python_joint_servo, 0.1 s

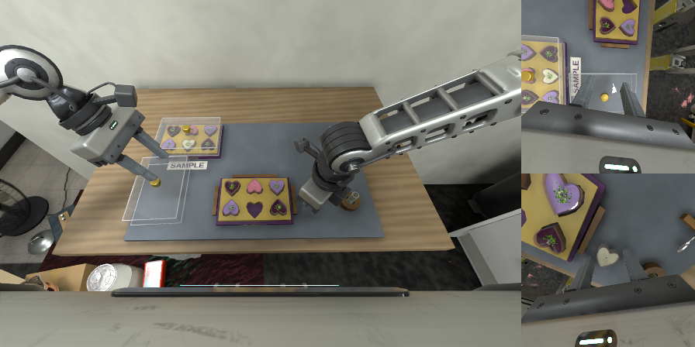R joints 96 34 -126 127 -107 61 -130, 301 -128 34, 0 0 -100, 71 -70 0, 51. L joints 92 73 -102 121 -73 67 -57, 345 218 135, -7 -42 -91, -99 16 1, 46. Torso joints 439. Base. Head 0 58. Camera 109 0 477, 53 0 -85, 0 -100 0
right.servo_j([1.677, 0.601, -2.205, 2.212, -1.863, 1.067, -2.273])
right.gripper.move(0.051)
left.servo_j([1.602, 1.277, -1.780, 2.106, -1.283, 1.161, -1.002])
left.gripper.move(0.046)
torso.move(0.439)
base.move(0.000, 0.000, 0.000)
head.move(-0.001, 1.013)

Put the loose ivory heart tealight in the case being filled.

right.servo_j([1.677, 0.601, -2.205, 2.212, -1.863, 1.066, -2.274])
right.gripper.move(0.034)
